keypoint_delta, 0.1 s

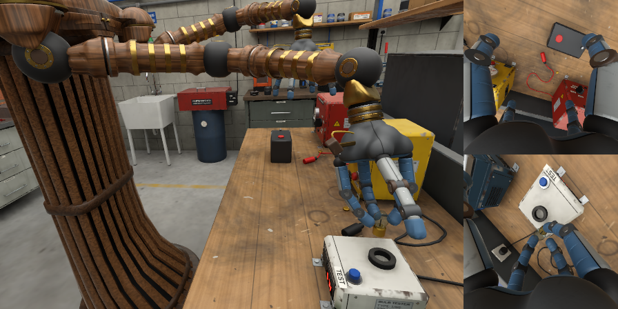R 265 301 390, 8 92 -39, 20 37 91, 150, tips 0 -140 159, 21 0 183, 0 30 179, -20 0 182. L 257 145 943, 1 100 -7, -81 5 58, 195, tips 0 110 179, 110 0 179, 0 -110 179, -110 0 179. Camera 442, -2 38 93, 100 6 0

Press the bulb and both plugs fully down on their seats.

R498501491499499497501502505t500500500i497500498m500500500r503500498 L500500500500500500500500500
